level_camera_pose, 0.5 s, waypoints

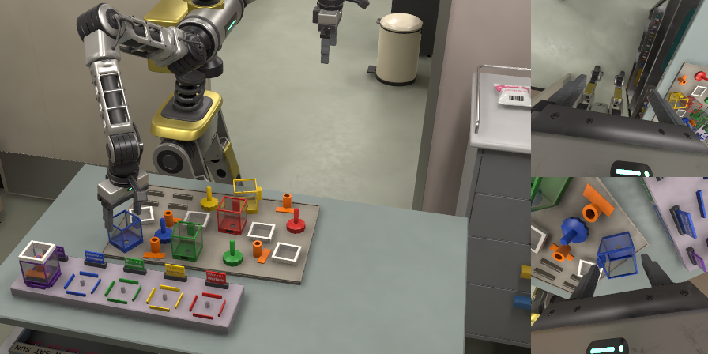R -337 1037 1373, -13 98 12, -66 0 -75, 74. L 168 817 1828, 0 100 0, -24 0 -97, 110. Base. Camera 1123, 0 56 83, 100 0 0
R416759593487598512434500425074 L542704707500600500476500403110 B500500500

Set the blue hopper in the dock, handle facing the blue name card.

R416760593487598512434500425053
